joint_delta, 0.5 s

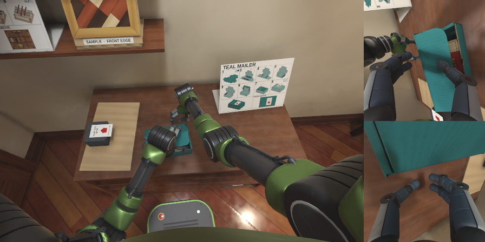R joints -15 32 44 -11 -81 -76, 610 -35 66, -6 47 -88, -3 88 47, 19, tips 0 -19 146, 12 17 147, -12 17 147. L joints -36 -7 116 -1 -104 9, 446 -17 201, 63 -31 -71, -64 31 -71, 50, tips 0 34 146, 12 -33 147, -12 -33 147. Torso joints 707. Base. Camera 100 -7 956, 49 -6 -87, -11 -99 0

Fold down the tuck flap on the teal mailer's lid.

R498498495498508505499t500500500i500500500m500500500 L501500499500502499502t500501500i500500500m500501500 B500500500
